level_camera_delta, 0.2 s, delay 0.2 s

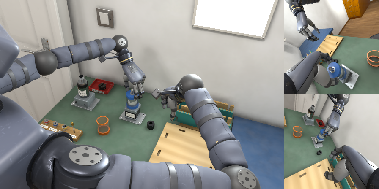R 113 650 688, 0 100 0, -25 0 97, 50, tips 15 14 124, 24 79 125, 6 79 125, -10 41 66, -21 39 60. L -32 701 854, 0 100 0, -64 0 77, 51, tips 15 -13 125, 25 -79 125, 6 -79 126, -10 -43 56, -22 -42 51. Base. Camera 849, 1 64 77, 100 -2 0

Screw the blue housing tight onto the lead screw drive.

R500500500500500500501t500500500i500500500m500500500r500500500l500500500 L500500500500429500508t500504500i499495500m500496500r500501503l500501503 B500500500
